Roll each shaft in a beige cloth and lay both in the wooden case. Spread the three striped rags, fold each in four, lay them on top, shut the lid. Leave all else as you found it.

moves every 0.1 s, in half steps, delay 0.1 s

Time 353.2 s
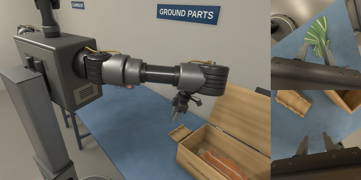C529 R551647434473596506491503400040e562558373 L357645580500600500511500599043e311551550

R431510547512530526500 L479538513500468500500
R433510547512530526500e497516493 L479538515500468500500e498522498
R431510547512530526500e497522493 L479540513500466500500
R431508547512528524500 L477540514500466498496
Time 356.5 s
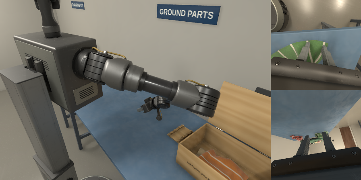C529 R508653464445564554429499429038e559578372 L341698587500600500465500594035e324576555

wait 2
L500504500500500500496
hold
L500504500500500500496
hold
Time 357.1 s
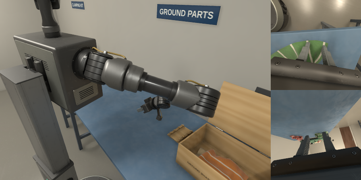C529 R508653464445564554429499429038e559578372 L341698587500600500465500594031e324576555

L500504500498500500495
hold
hold
hold
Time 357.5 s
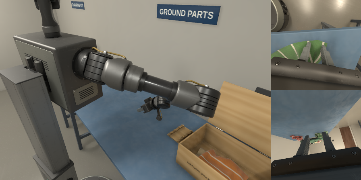C529 R508653464445564554429499429038e559578372 L341698587500600500465500594027e325576555

L500504498500500500495
hold
hold
hold
L500504500500502500495
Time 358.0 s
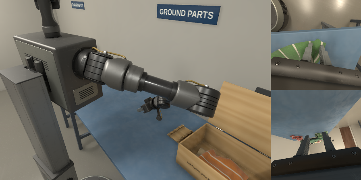C529 R508653464445564554429499429038e559578372 L341698587500600500465500594022e324576555

hold
hold
hold
L500504498500500500495
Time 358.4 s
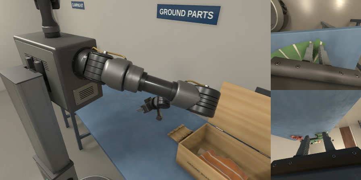C529 R508653464445564554429499429038e559578372 L341698587500600500466500594017e324576555

hold
hold
hold
L500504500498500500494
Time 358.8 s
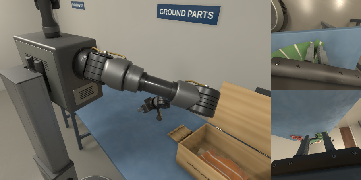C529 R508653464445564554429499429038e559578372 L341698587500600501466500594012e324576555

L500504500498500500494
L498504500500500500495
hold
hold
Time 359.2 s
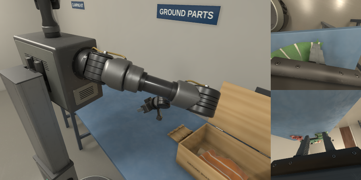C529 R508653464445564554429499429038e559578372 L341698587500600500466500594000e324576555

hold
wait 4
L502494498
L502484498
L504476501
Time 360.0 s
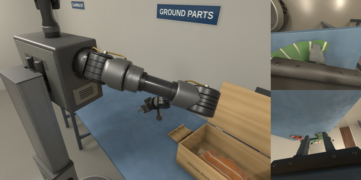C529 R508653464445564554429499429038e559578372 L341697586500600500466500594000e324576555

L504472499
L507470497
L507470497
L506474499
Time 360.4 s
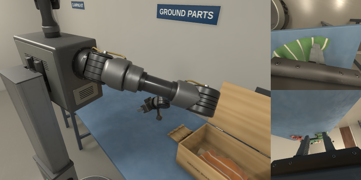C529 R508653464445564554429499429038e559578372 L342691586500600500466500594000e322572555

L504476501
L504486501
hold
hold
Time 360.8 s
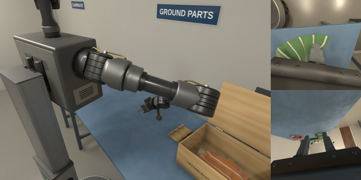C529 R508653464445564554429499429038e559578372 L343688586500600500466500594000e319570554

hold
L494504501500496500520
L489508502500492500540
L485514503500488500500
L483518503500486500533
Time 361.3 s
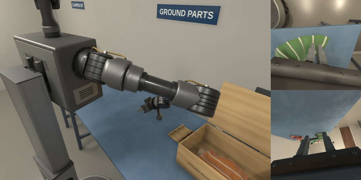C529 R508653464445564554429499429038e559578372 L342688586500600500463500593015e320570554

L481522503500486500500
L487522504500490500500
L491522503500494500500
L498520502
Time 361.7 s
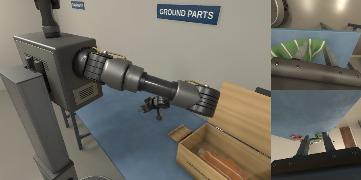C529 R508653464445564554429499429038e559578372 L339692587500600500455500589048e320573554

L498518500
L500514500
L500512500
L502510500
